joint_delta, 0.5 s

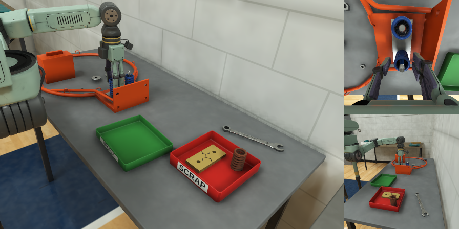R joints -89 100 80 110 77 96 -23, 611 242 94, 0 0 -100, 0 -100 0, 54. Torso joints 608. Base. Camera 150 -565 536, 59 60 -54, 74 -67 7

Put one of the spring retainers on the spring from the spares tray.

R504539457416461549563503 B500500500
